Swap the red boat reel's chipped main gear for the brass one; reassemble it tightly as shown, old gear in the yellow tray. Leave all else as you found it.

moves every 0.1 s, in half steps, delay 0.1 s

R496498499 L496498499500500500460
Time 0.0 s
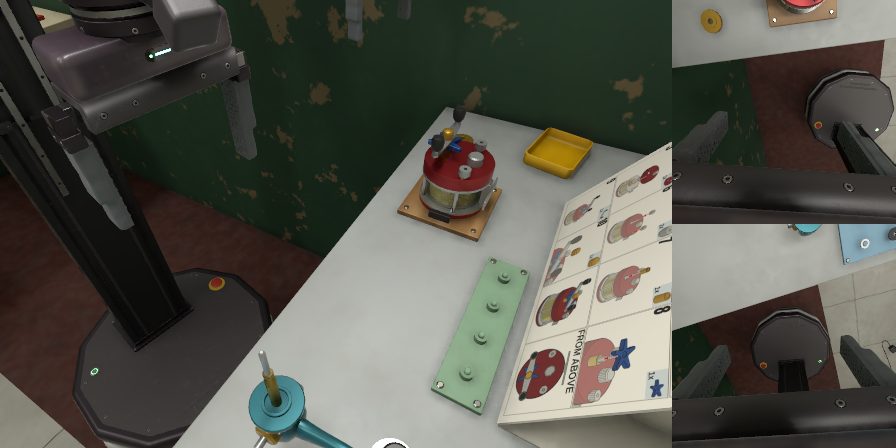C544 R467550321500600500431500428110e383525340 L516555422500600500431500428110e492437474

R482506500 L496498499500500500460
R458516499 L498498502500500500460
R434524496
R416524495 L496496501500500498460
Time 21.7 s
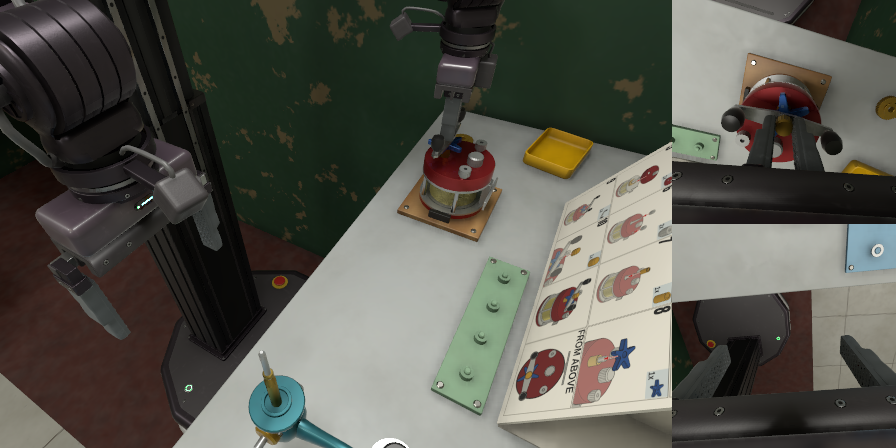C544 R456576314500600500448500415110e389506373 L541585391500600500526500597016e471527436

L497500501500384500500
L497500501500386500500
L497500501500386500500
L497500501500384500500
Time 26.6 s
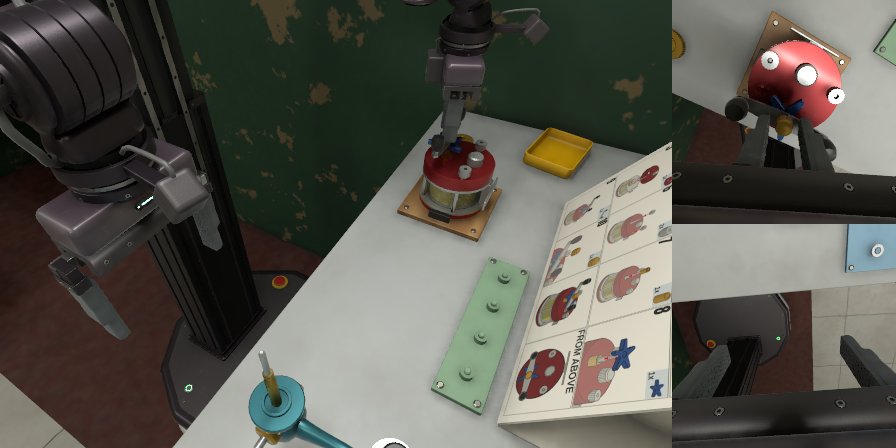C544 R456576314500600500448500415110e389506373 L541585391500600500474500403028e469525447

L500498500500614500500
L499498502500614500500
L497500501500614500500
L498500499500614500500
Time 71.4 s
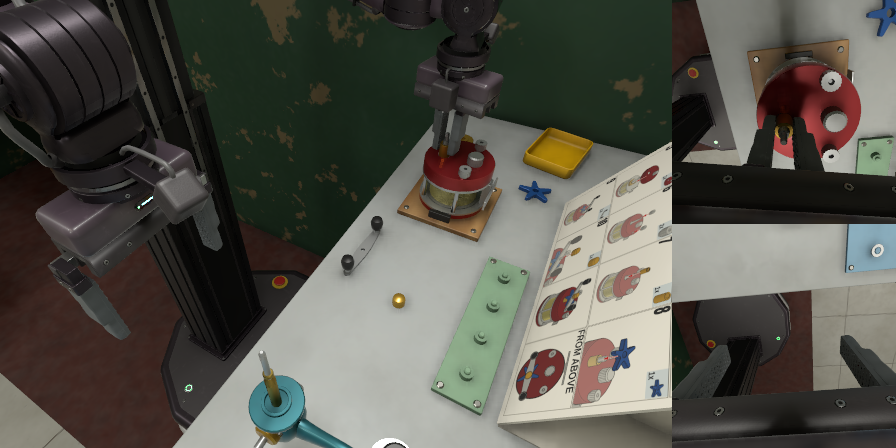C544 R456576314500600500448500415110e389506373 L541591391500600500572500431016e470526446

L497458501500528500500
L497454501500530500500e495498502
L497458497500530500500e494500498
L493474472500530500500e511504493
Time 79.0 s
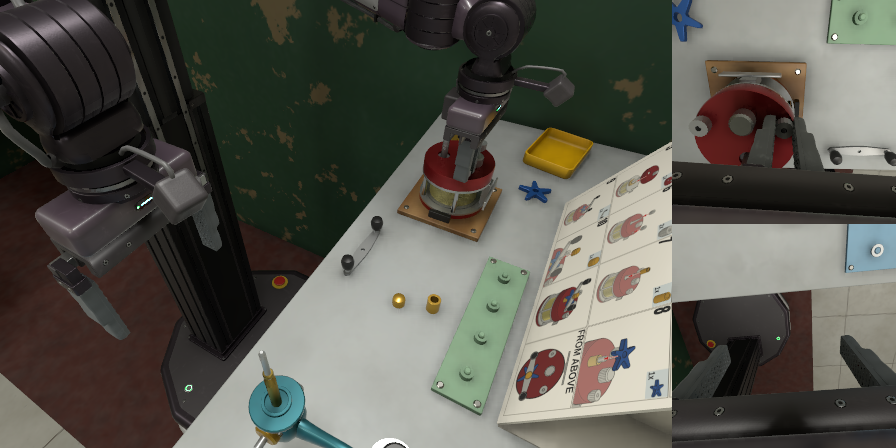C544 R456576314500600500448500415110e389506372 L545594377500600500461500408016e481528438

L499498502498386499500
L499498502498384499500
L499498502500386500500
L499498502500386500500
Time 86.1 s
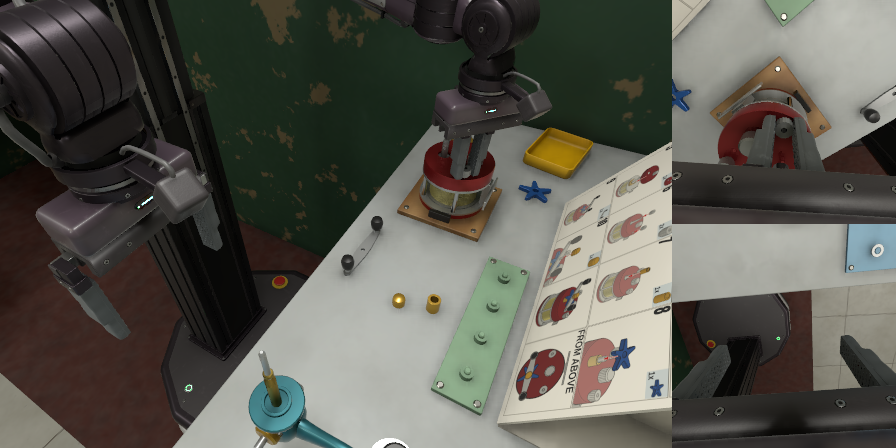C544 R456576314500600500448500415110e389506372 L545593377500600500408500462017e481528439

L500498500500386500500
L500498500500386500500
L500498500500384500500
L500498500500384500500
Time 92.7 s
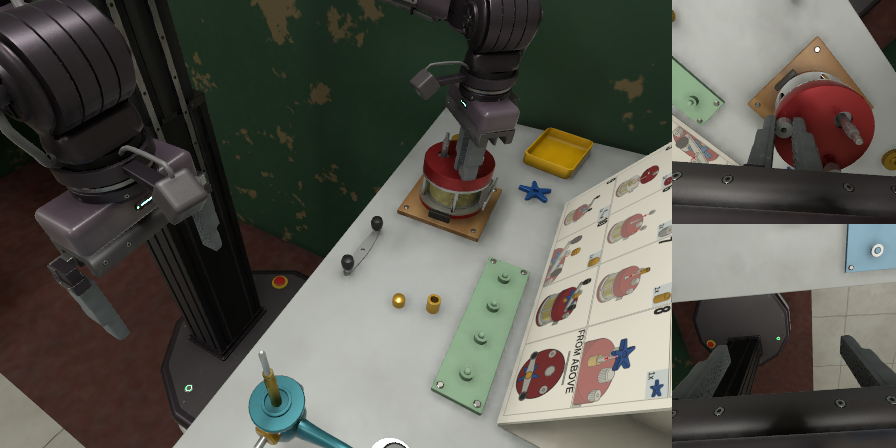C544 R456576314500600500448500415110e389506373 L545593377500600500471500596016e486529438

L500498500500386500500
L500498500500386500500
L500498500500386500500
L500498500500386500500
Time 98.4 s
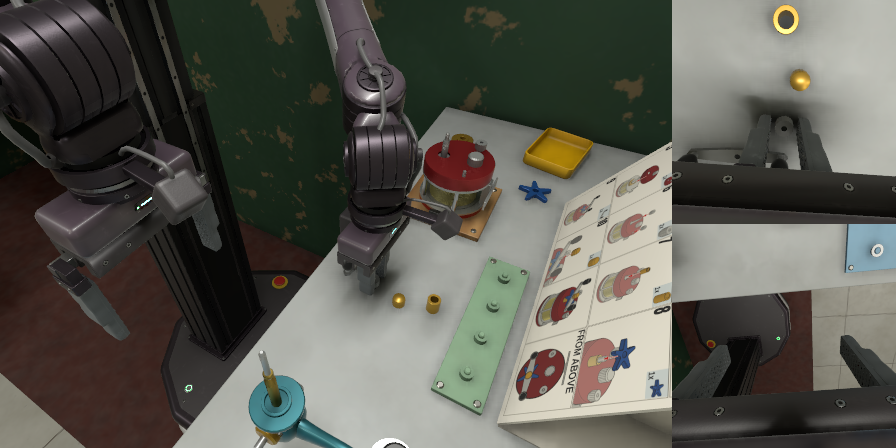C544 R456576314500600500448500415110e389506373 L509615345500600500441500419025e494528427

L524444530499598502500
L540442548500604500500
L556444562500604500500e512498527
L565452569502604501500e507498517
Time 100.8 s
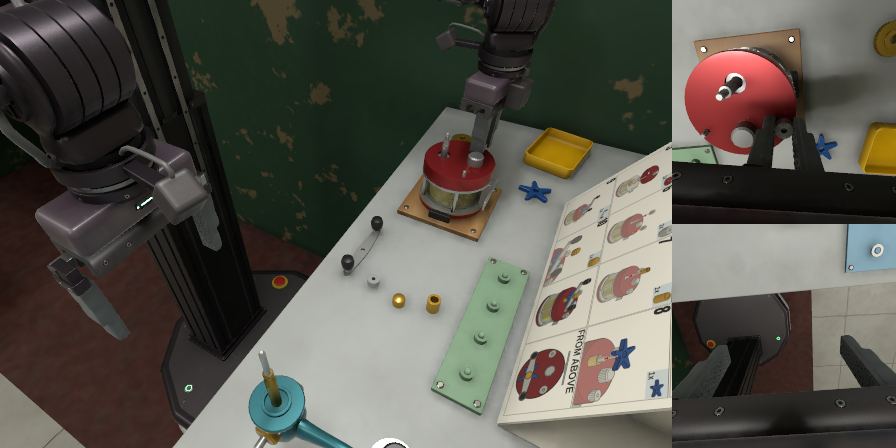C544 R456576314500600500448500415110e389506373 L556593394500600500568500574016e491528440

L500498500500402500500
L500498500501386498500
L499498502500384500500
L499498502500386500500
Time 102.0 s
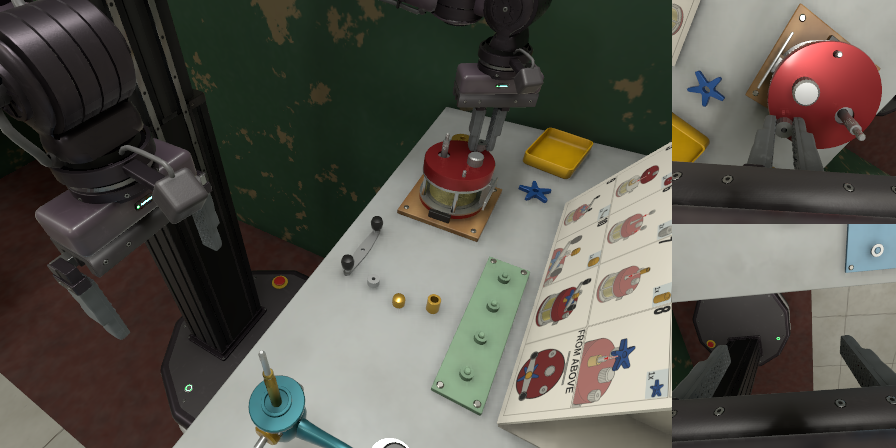C544 R456576314500600500448500415110e389506372 L556593394500600500400500493016e478528438

L500498500500386500500
L500498500500386500500
L500498500500386500500
L502498501500386500500
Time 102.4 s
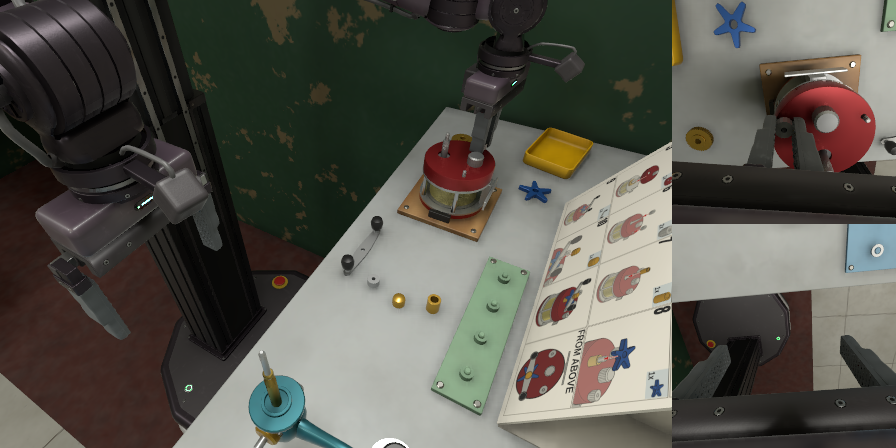C544 R456576314500600500448500415110e389506372 L555593394500600500442500418016e478528437

L502498501500386500500
L502498501501386498500
L502498501501386498500e517504476
L501498503500386500500
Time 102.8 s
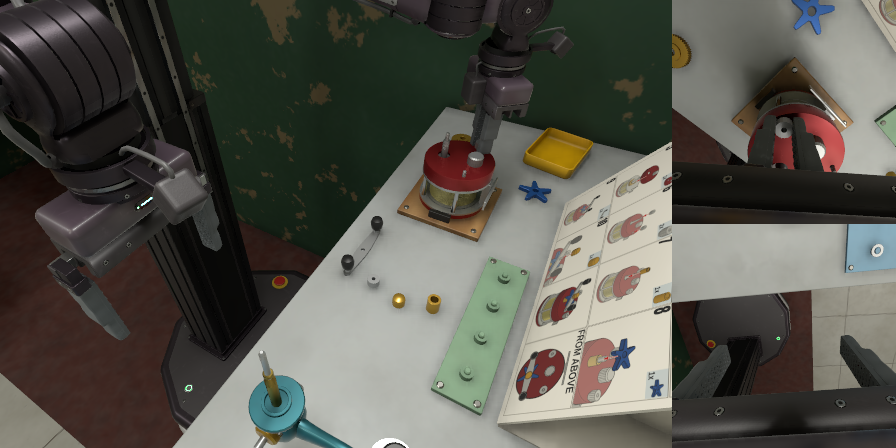C544 R456576314500600500448500415110e389506372 L555593394500600500537500407016e480528433

L501498503500386500500
L501498503500386500500
L499498502500386500500e509500475
L499498502500386500500e503500492
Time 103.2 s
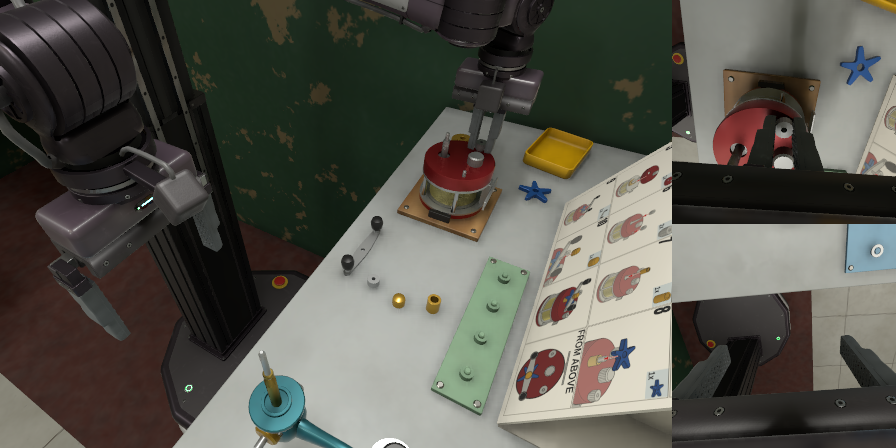C544 R456576314500600500448500415110e389506373 L555593394500600500592500460016e483529428

L499498502501386498500e502500501
L499498502501386498500e502500501
L499498502500386500500e501500503
L499498502500386500500e502500501
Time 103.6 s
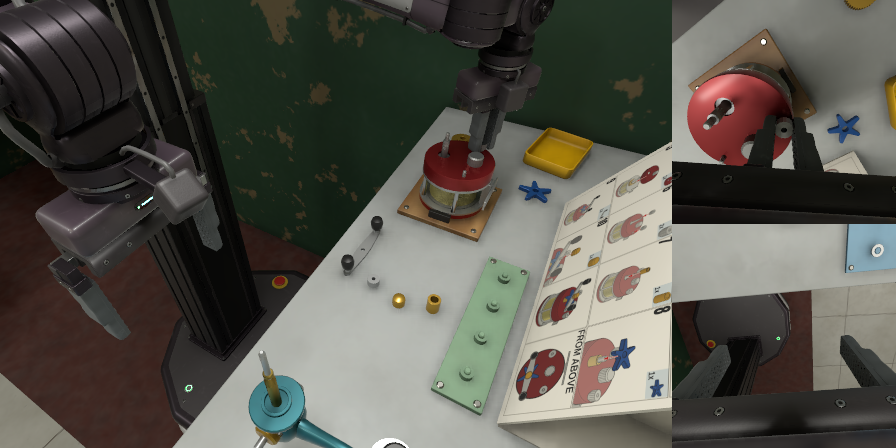C544 R456576314500600500448500415110e389506373 L556593394500600500589500546016e483528426

L499498502500394500510e502500501
L499498502500436500500
L499498502500478500500
hold
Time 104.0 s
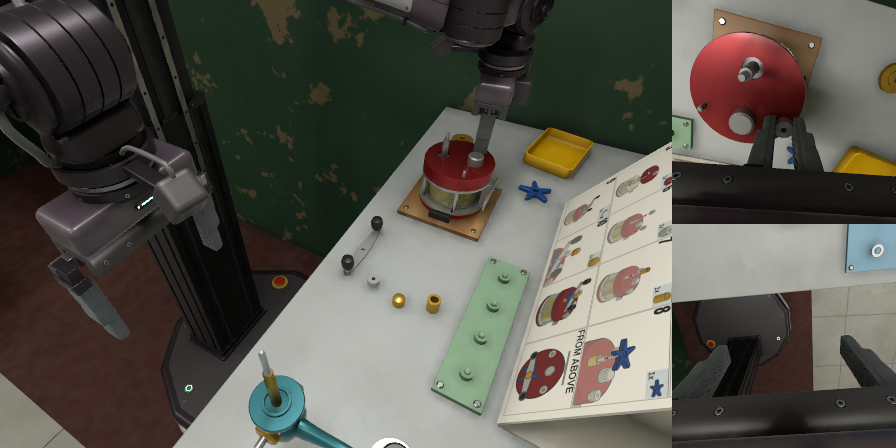C544 R456576314500600500448500415110e389506373 L556593394500600500536500593016e483528426

hold
hold
hold
hold
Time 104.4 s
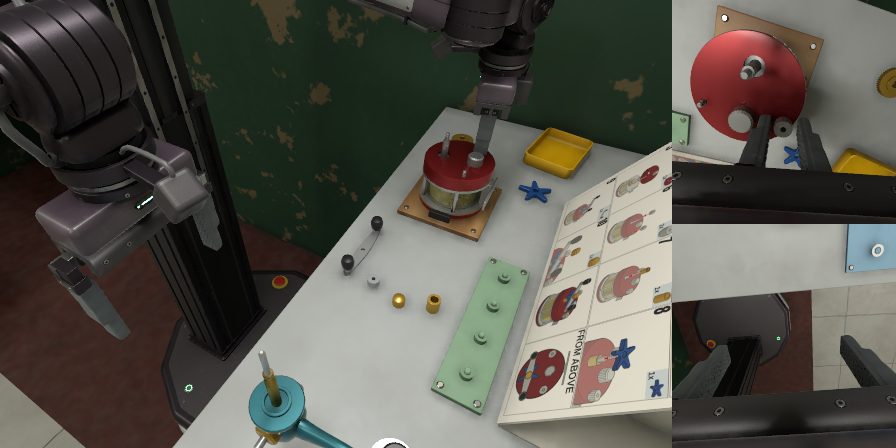C544 R456576314500600500448500415110e389506373 L556593394500600500535500594026e483528426

L497500501500550500500
L497498501500600500500
L497498501500614500500
L497498501498614499500
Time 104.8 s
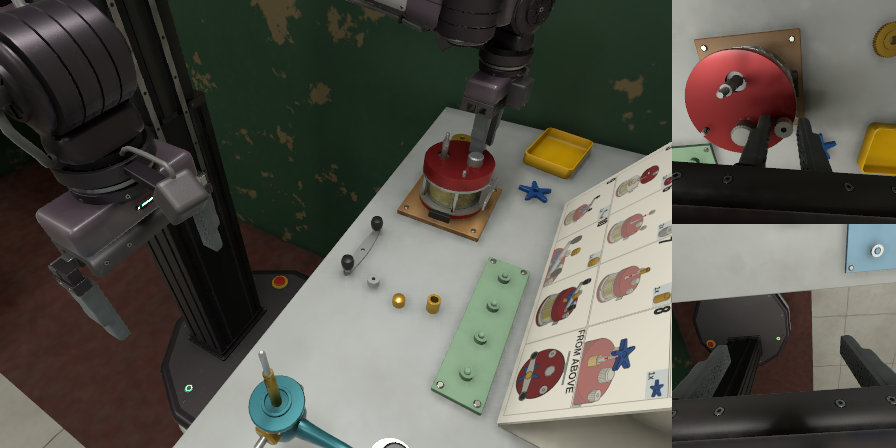C544 R456576314500600500448500415110e389506373 L556593394500600500575500567026e482529430

L497500501498614499500
L500500500500614500500
L500498500500614500500
L499498502498614499500
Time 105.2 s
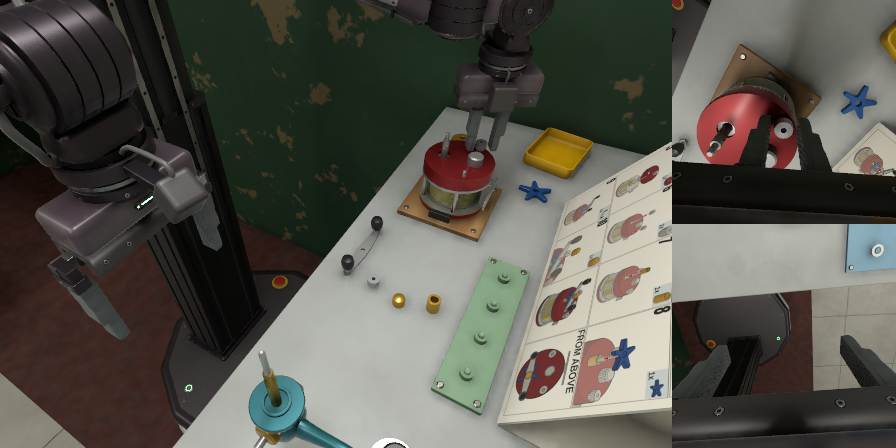C544 R456576314500600500448500415110e389506373 L556593394500600501599500484026e480528435

L497498501498614499500
L498498499500614500500
L497500501500614500500
L497500501500614500500
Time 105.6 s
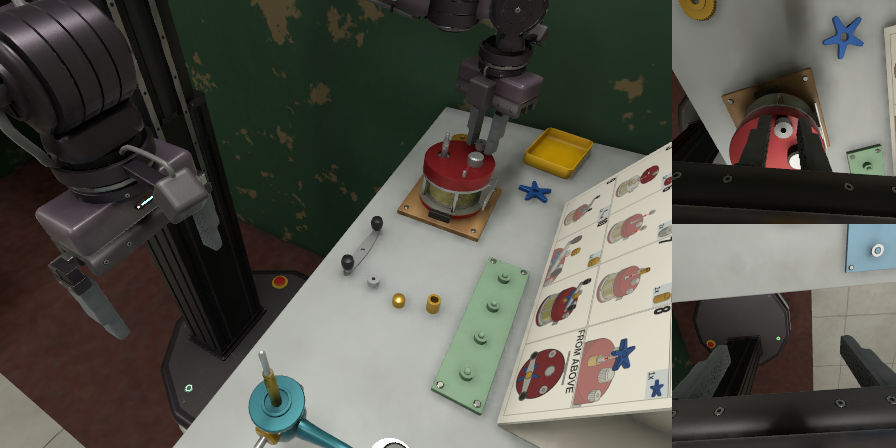C544 R456576314500600500448500415110e389506373 L556593394500600500549500413026e478528438

L498498499500614500500
L500498500500614500500
L500498500499614502500
L499500502499612502500
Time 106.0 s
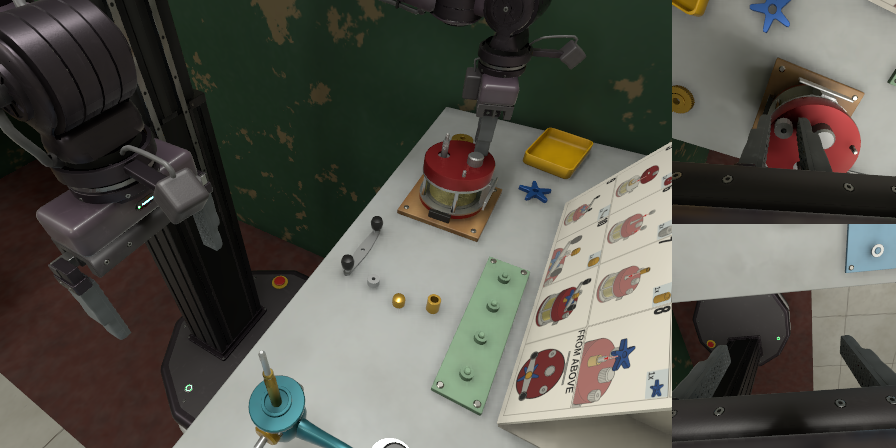C544 R456576314500600500448500415110e389506373 L556593394500600500463501407026e478528439

L497500501500614500500
L497498501500614500500
L497498501500612500500e525504496
L498498499500614500500
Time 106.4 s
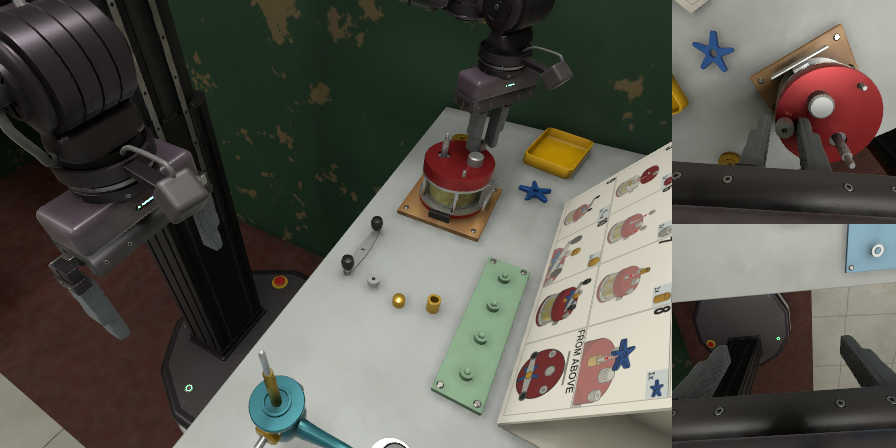C544 R456576314500600500448500415110e389506373 L556593394500600500402500480026e482529439

L499500502499614502500
L498500499499614502500
L498498499500614500500
L497498501500614500500e521498505
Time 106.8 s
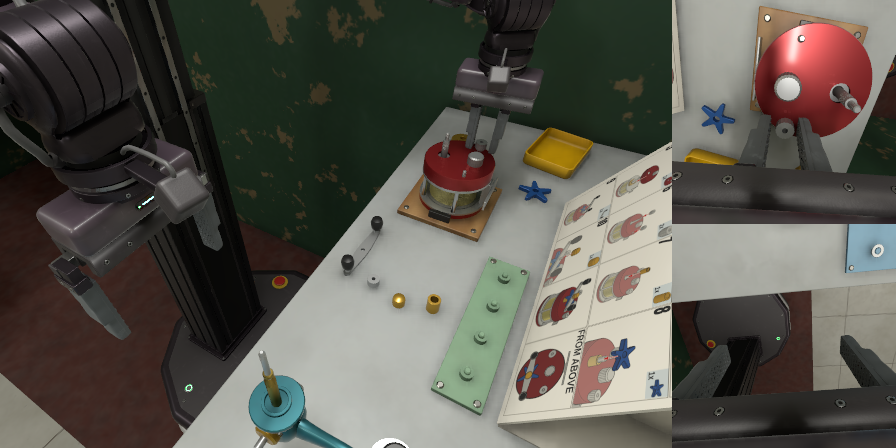C544 R456576314500600500448500415110e389506373 L556593394500600500416500555026e488529439

L497498501500614500500e506498500
L497500501500612500500e499500497
L498500499500614500500e499500497
L498498499500616500500e501498498
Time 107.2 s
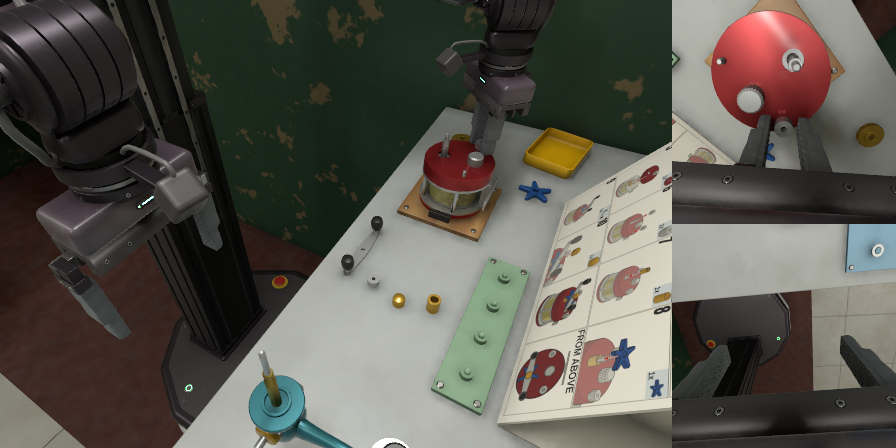C544 R456576315500600500448500415110e389506373 L556593394500600500489500599026e490529439

L497498501500614500500e500498500
L497500501500606500474e502500501
L497498501500566500500
L500498500500522500500
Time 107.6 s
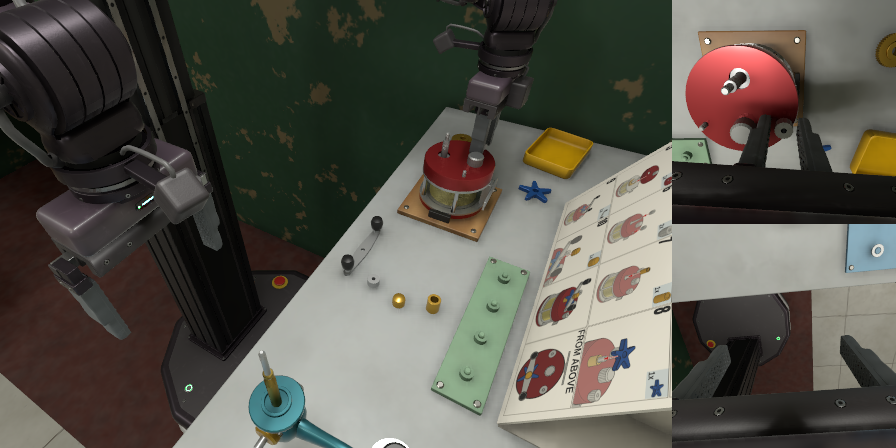C544 R456576314500600500448500415110e389506373 L556593394500600500567500575026e491529439

hold
hold
hold
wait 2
L500500500500450500500
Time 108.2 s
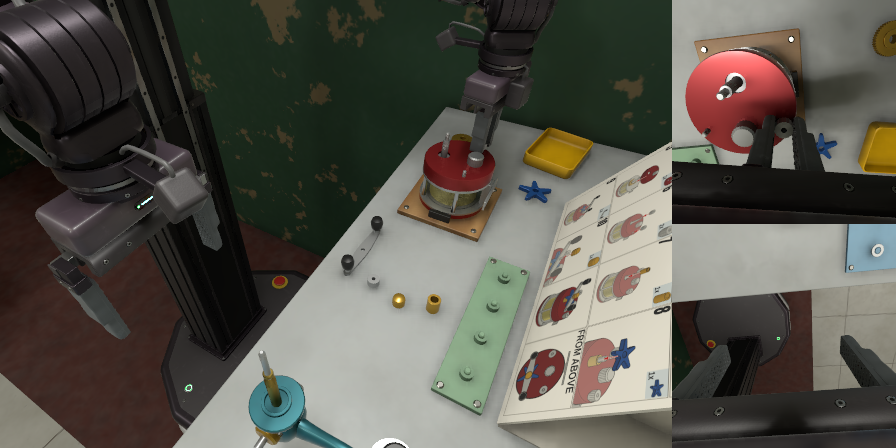C544 R456576314500600500448500415110e389506373 L556593394500600500568500574017e491529439

L500500500500400500500
L500500500500386500500
L499500502500384500500
L499500502500384500500
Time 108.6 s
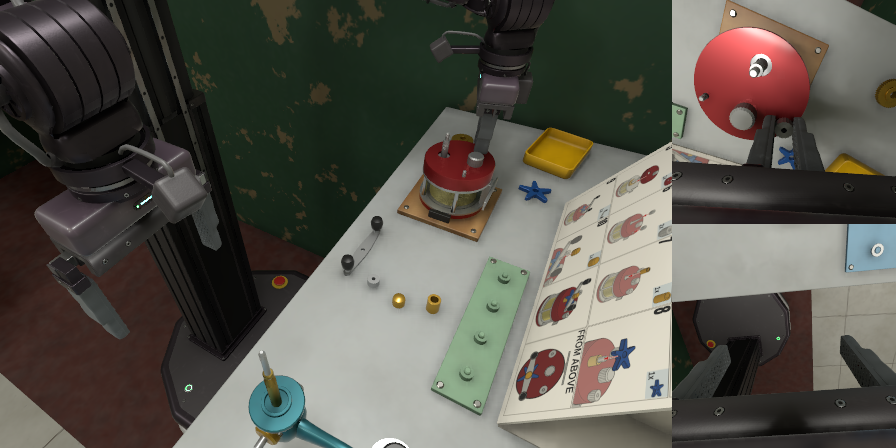C544 R456576314500600500448500415110e389506373 L556593394500600500504500600017e484529438

L499500502500386500500
L499500502500386500500
L500498500500386500500
L499498502500386500500
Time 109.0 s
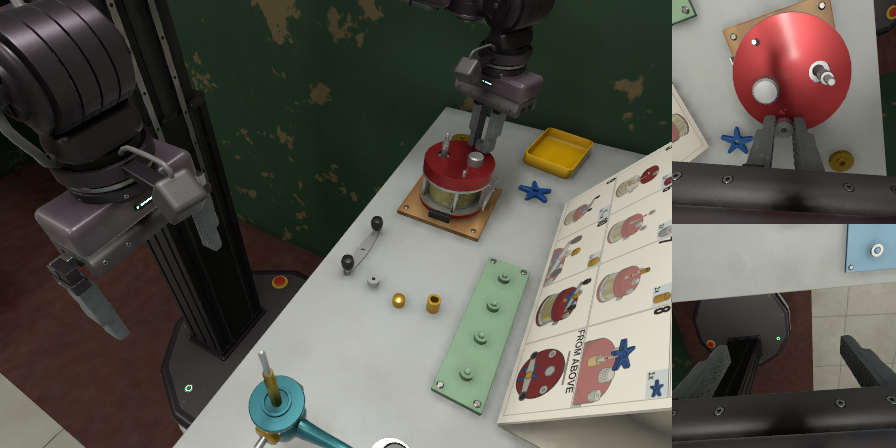C544 R456576314500600500448500415110e389506373 L556593394500600500432500573017e480528438

L499498502500386500500
L499498502500386500500
L499498502500386500500
L499498502500386500500
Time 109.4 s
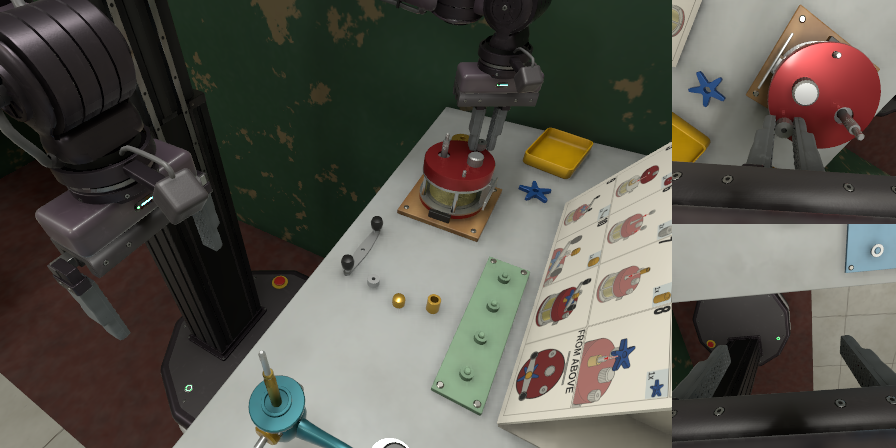C544 R456576314500600500448500415110e389506373 L556593394500600500400500494017e478528438

L499498502500386500500
L499498502500386500500
L499498502500386500500
L499498502500386500500
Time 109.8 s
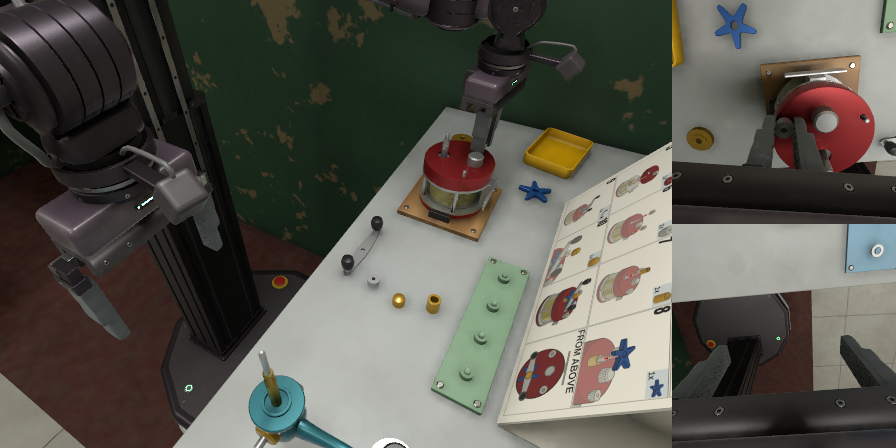C544 R456576314500600500448500415110e389506373 L556593394500600500442500418017e477528438

L499498502500386500500e513502481
L499498502500386500500
L499498502500386500500
L499498502500386500500
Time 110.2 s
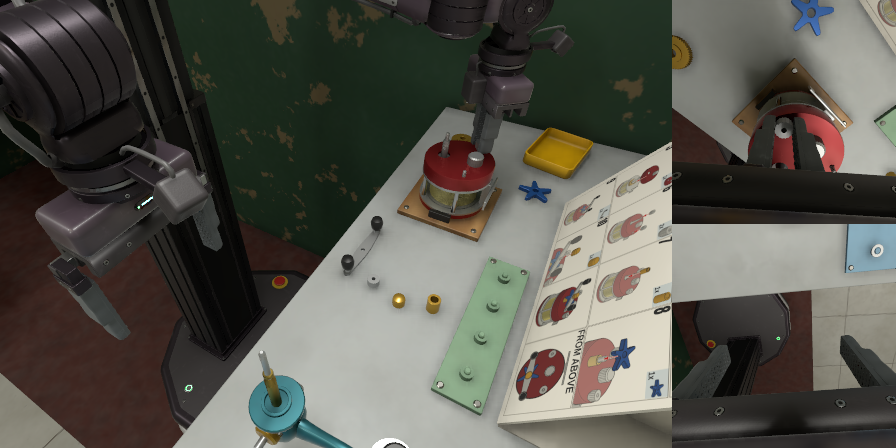C544 R456576314500600500448500415110e389506373 L556593394500600500527500404017e480528434

L499498502500386500500
L499498502500386500500
L499498502500386500500e509500475
L500498500500386500500e503500491
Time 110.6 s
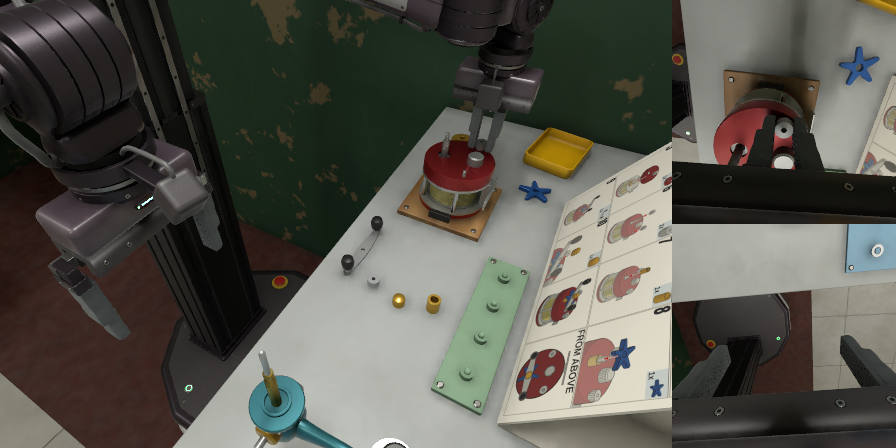C544 R456576314500600500448500415110e389506373 L556593394500600500596500471017e483529428

L499498502500386500500e501500498
L499498502500386500500e500502500
L499498502500384500500e499502502
L499498502500386500500e500502500
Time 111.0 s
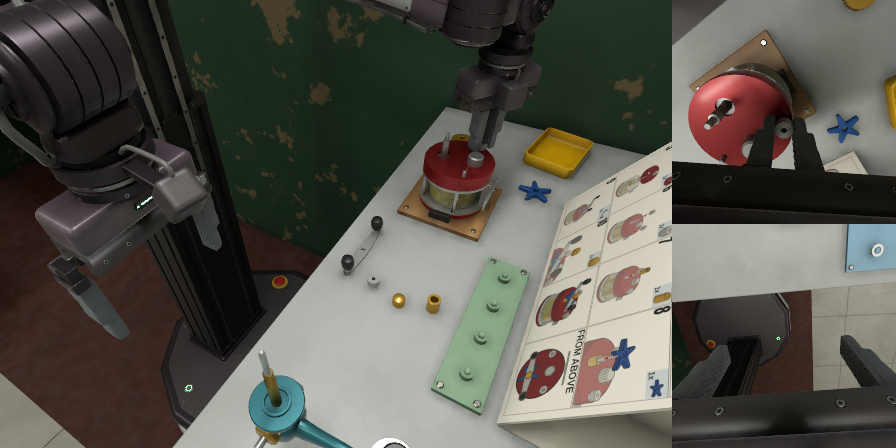C544 R456576314500600500448500415110e389506373 L556593394500600500589500546017e483528427

L499498502500394500510e500502500
L499498502500434500500
L499498502500478500500
hold
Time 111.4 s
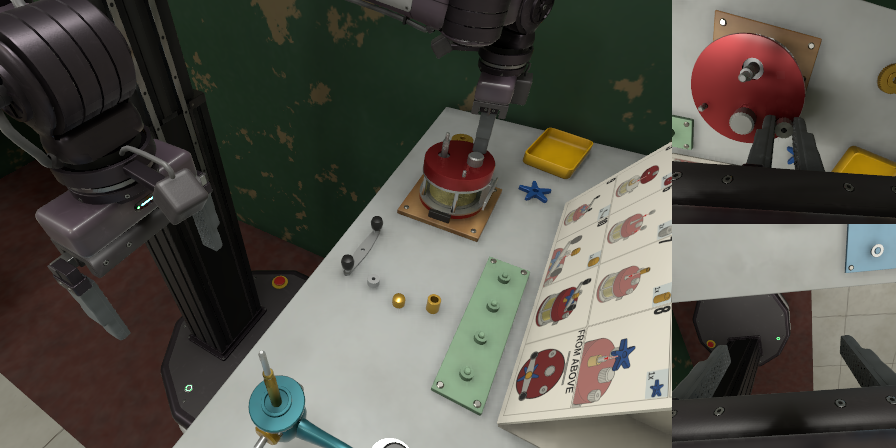C544 R456576314500600500448500415110e389506373 L556593394500600500536500593017e483529427

hold
hold
hold
hold
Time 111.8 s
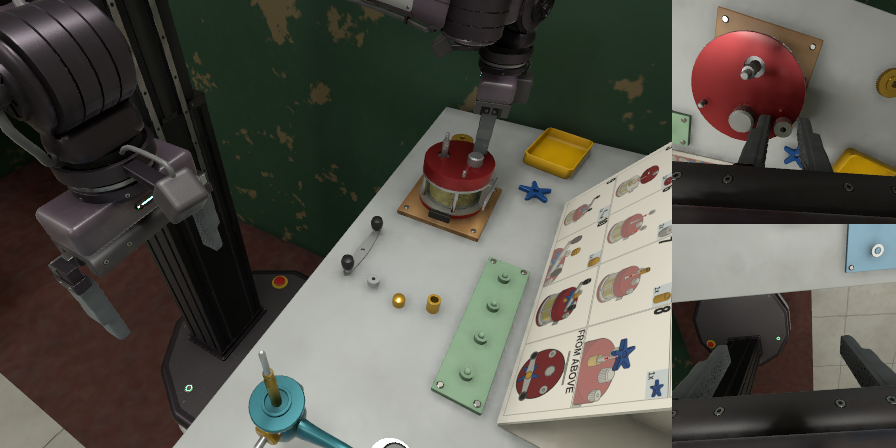C544 R456576314500600500448500415110e389506373 L556593394500600500535500594027e484529427

L498500499501550498500
L498500499501600498500
L497498501500614500500
L497498501499614502500
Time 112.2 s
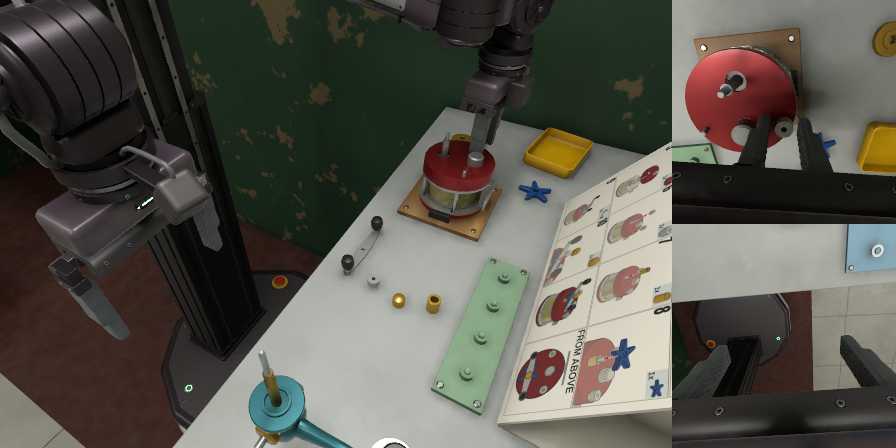C544 R456576314500600500448500415110e389506373 L556593394500600501575499566027e482529430

L499500502500614500500
L500500500498614499500
L497498501498614499500
L497498501500612500500
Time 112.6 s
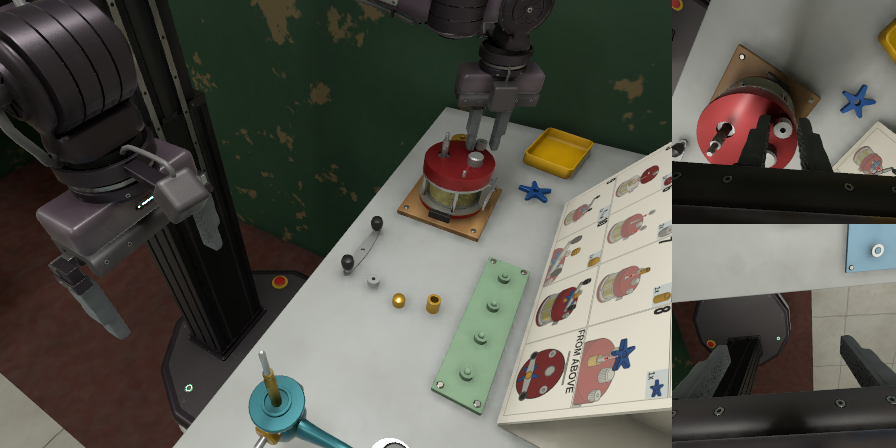C544 R456576314500600500448500415110e389506373 L556593394500600500599500483027e480528435

L499500502500614500500
L500500500499614502500
L498498499500612500500
L497498501498614499500
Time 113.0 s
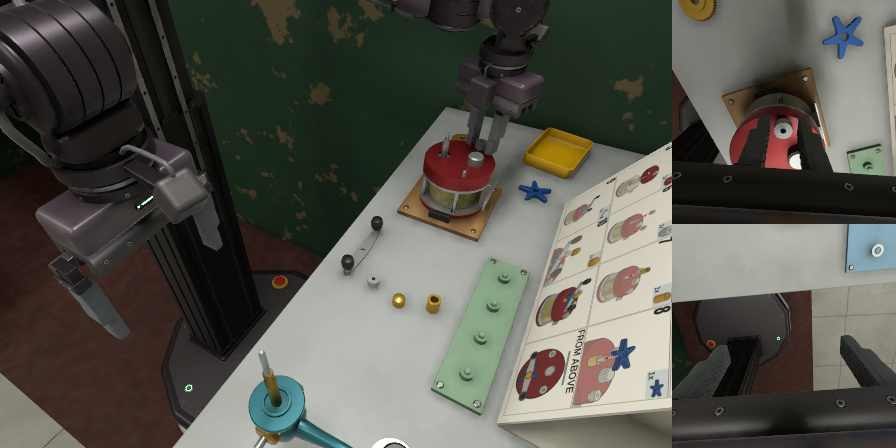C544 R456576314500600500448500415110e389506373 L556593394500600501540500408027e478528438

L497500501500614500500
L498500499500612500500
L500498500500614500500
L498498499500614500500
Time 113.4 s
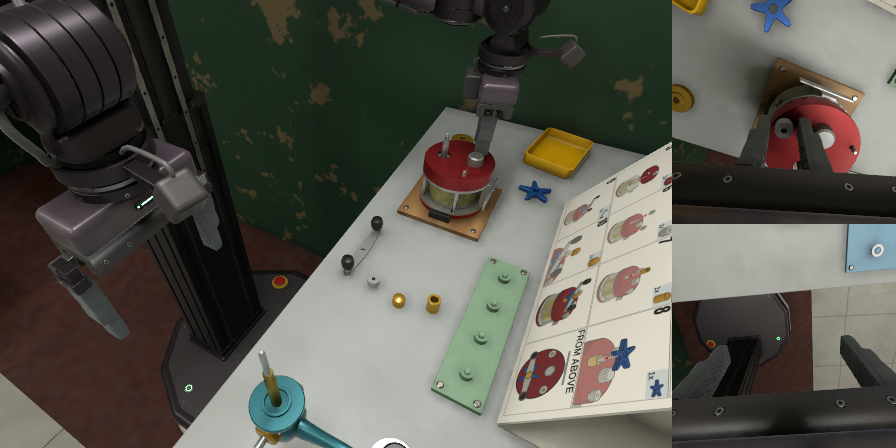C544 R456576314500600500448500415110e389506373 L556593394500600500464500407027e478528439

L497500501500614500500
L497500501499614502500
L497498501499614502500e525504494
L500498500500614500500
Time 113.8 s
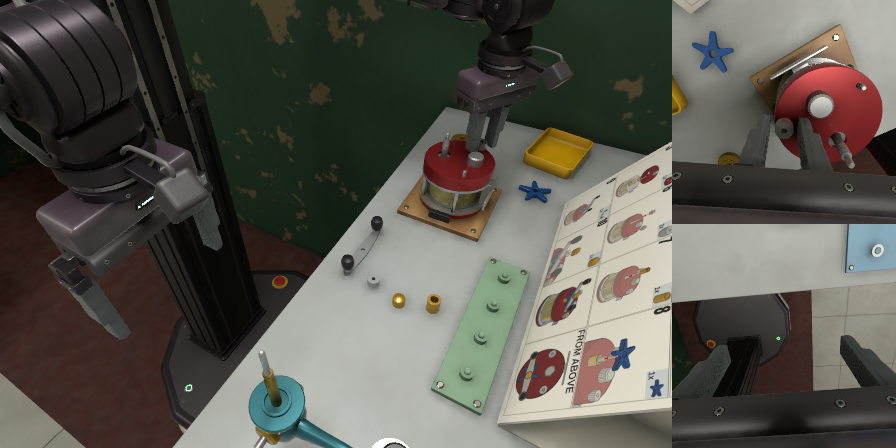C544 R456576314500600500448500415110e389506373 L556593394500600500405500469027e481528439

L499500502500614500500
L497500501500614500500
L497498501500614500500
L497498501500614500500e520500498
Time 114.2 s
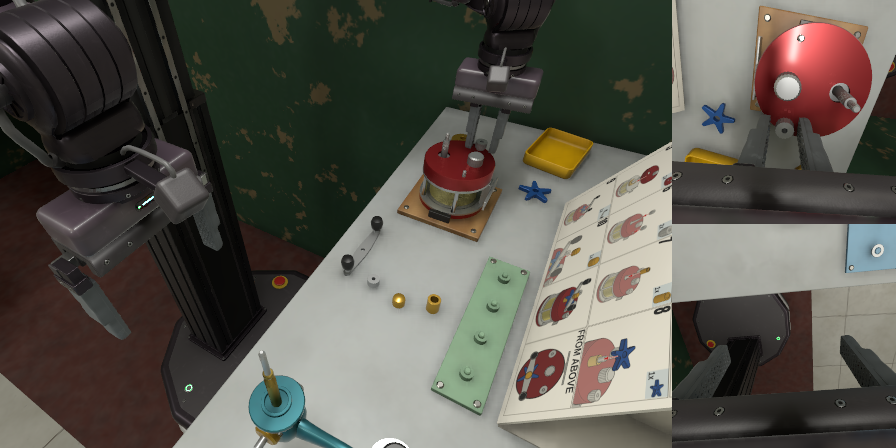C544 R456576314500600500448500415110e389506373 L556593394500600500416500555027e488528439

L498498499500614500500e504500495
L496500499500614500500e499500496
L498500499500614500500e501500498
L499500502500614500500e502500501
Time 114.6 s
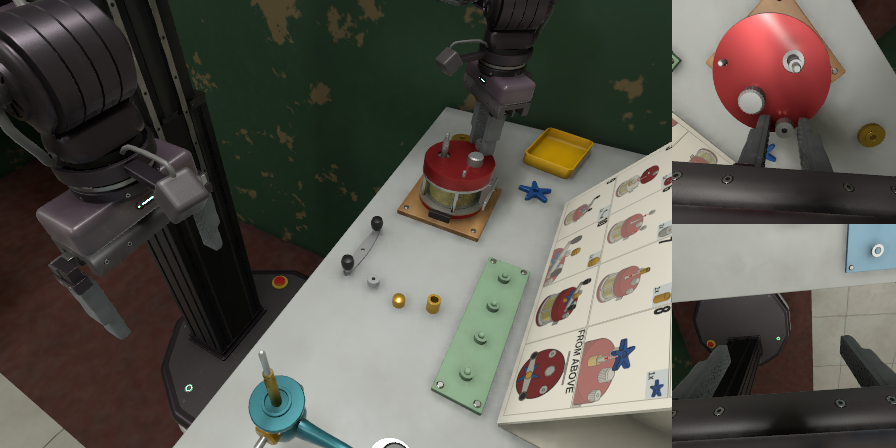C544 R456576314500600500448500415110e389506373 L556593394500600500490500599027e490529439

L499498502500614500500e500500500
L497498501500606500473e502500501
L498498499500566500500
hold
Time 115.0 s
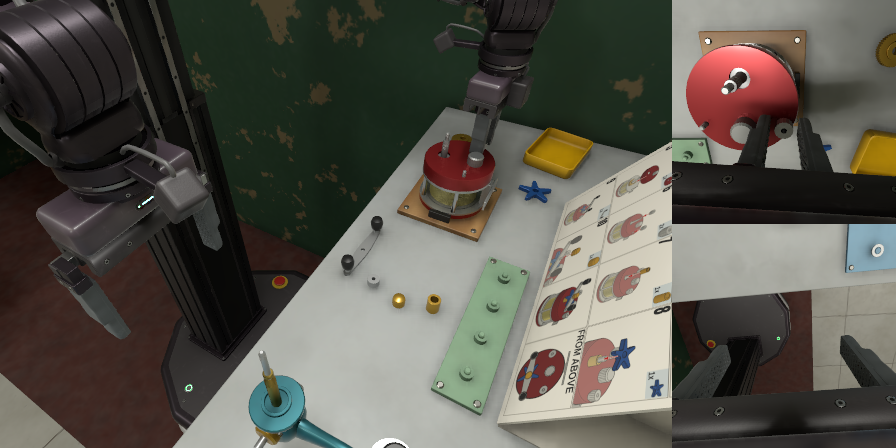C544 R456576314500600500448500415110e389506373 L556593394500600500565500576027e491529439

hold
hold
hold
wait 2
L497498501500452500500
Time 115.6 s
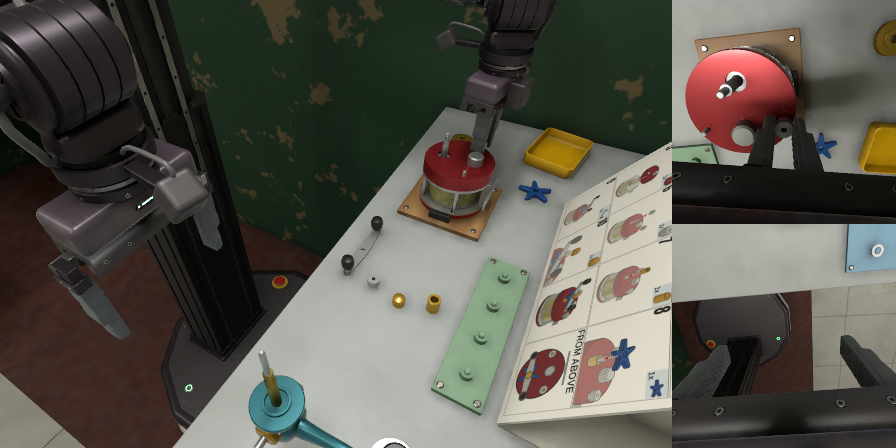C544 R456576314500600500448500415110e389506373 L556593394500600500567500574015e491528439

L497498501500402500500
L497498501500386500500
L497498501500384500500
L497498501500384500500
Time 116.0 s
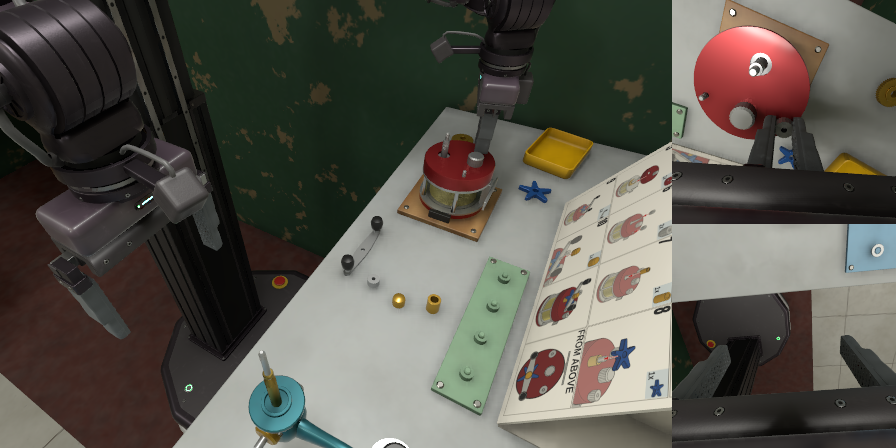C544 R456576314500600500448500415110e389506373 L556593394500600500504500600015e484529438

L497498501500384500500
L498498499500384500500
L498498499500384500500
L498498499500384500500
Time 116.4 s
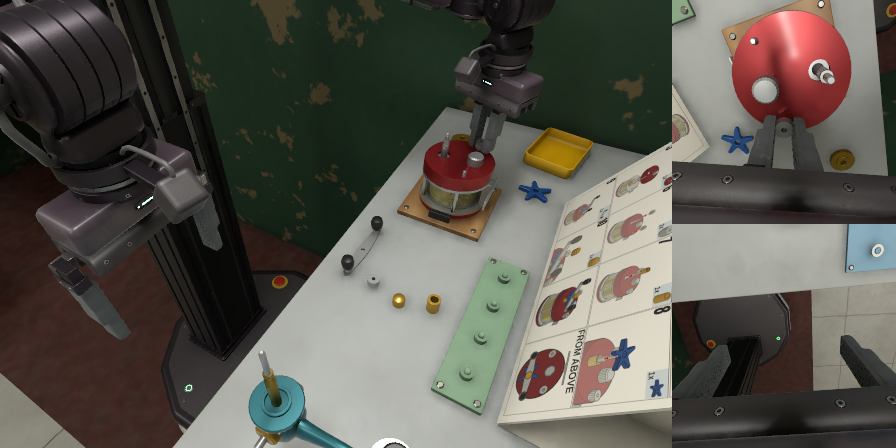C544 R456576314500600500448500415110e389506372 L556593394500600500433500574015e481528438

L498498499500384500500
L498498499500386500500
L498498499500386500500
L500496500500384500500
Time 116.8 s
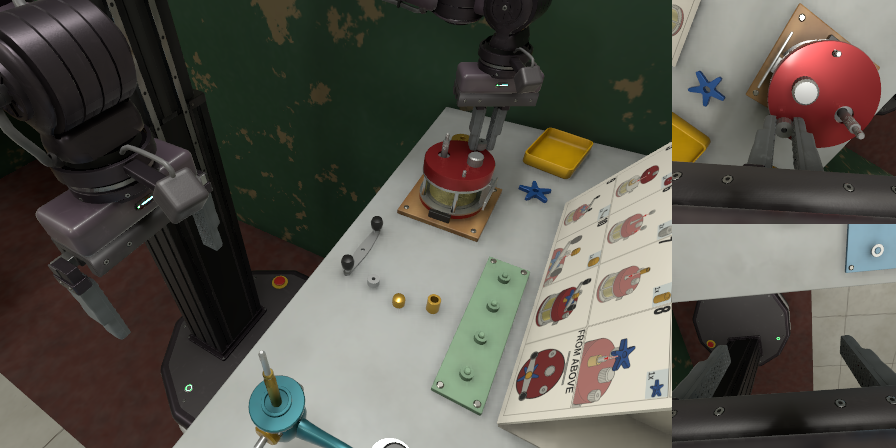C544 R456576314500600500448500415110e389506372 L556593394500600500400500494015e478528438

L500496500500384500500
L500496500500386500500
L500496500500386500500
L500496500500386500500
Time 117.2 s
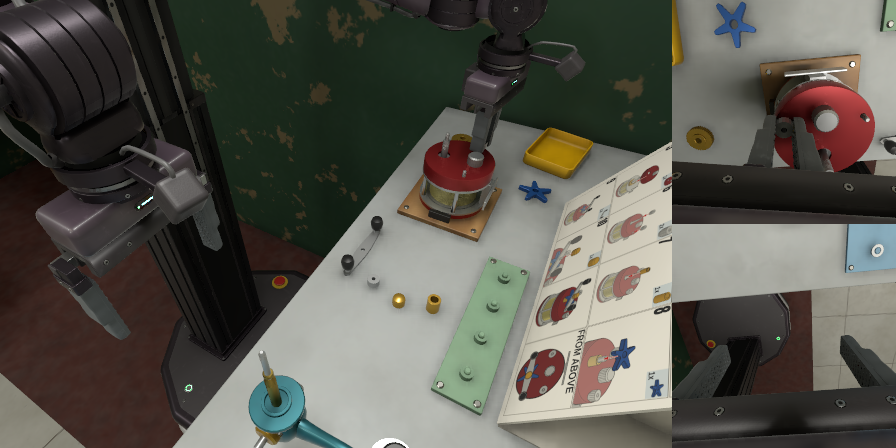C544 R456576314500600500448500415110e389506373 L555593394500600500452500412015e478528437

L500496500500386500500e514502484
L500496500500386500500
L500496500500386500500
L500496500500386500500
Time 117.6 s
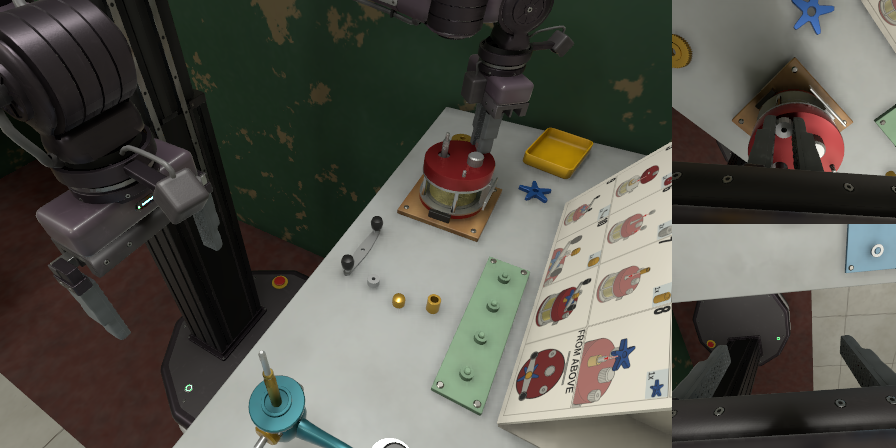C544 R456576314500600500448500415110e389506373 L555593394500600500538500407015e480528433

L500496500500386500500
L499496502500386500500
L499494502500386500500e514500479
L499494502500386500500e508500496
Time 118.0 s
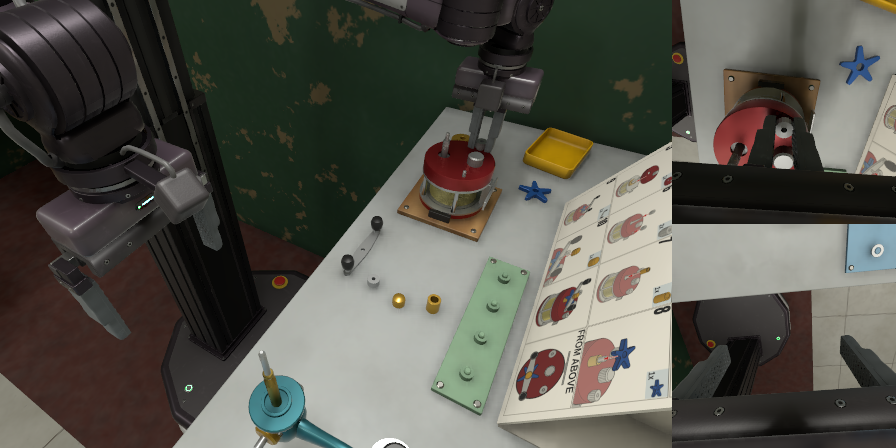C544 R456576314500600500448500415110e389506373 L556593394500600500596500471015e483529428

L499494502501386498500e506502506
L499494502500386500500e506502506
L499498502500386500500e503500503
L497500501500386500500e502500501
